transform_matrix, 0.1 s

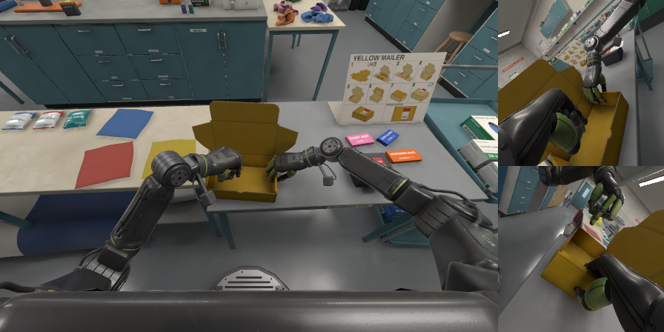R 462 -99 839, 2 29 -96, 5 95 29, 3, tips 17 40 122, 23 57 125, 3 58 124, -12 59 120, -27 61 109. L 415 35 943, 19 -23 -95, -61 73 -30, 0, tips 21 -44 80, 18 -45 124, 6 -43 74, -10 -40 66, -22 -38 60. Base. Head 0 54. Camera 94 0 1430, 59 0 -81, 0 -100 0
right matrix: -0.999 0.048 0.015 0.462 0.051 0.955 0.292 -0.099 0.000 0.293 -0.956 0.839; gripper: 0.003; thumb: 0.017 0.040 0.122; index: 0.023 0.057 0.125; middle: 0.003 0.058 0.124; ring: -0.012 0.059 0.120; little: -0.027 0.061 0.109
left matrix: -0.771 -0.607 0.191 0.415 -0.637 0.735 -0.235 0.035 0.002 -0.303 -0.953 0.943; gripper: 0.000; thumb: 0.021 -0.044 0.080; index: 0.018 -0.045 0.124; middle: 0.006 -0.043 0.074; ring: -0.010 -0.040 0.066; little: -0.022 -0.038 0.060
base: 0.000 0.000 0.000
head: -0.001 0.944

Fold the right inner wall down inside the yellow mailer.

right matrix: -0.999 0.052 0.012 0.461 0.053 0.955 0.291 -0.098 0.004 0.291 -0.957 0.833; gripper: 0.000; thumb: 0.019 0.069 0.106; index: 0.020 0.037 0.115; middle: 0.005 0.047 0.119; ring: -0.012 0.057 0.119; little: -0.026 0.057 0.108
left matrix: -0.659 -0.721 0.217 0.402 -0.752 0.627 -0.202 0.033 0.010 -0.296 -0.955 0.947; thumb: 0.022 -0.045 0.081; index: 0.017 -0.048 0.124; middle: 0.006 -0.043 0.075
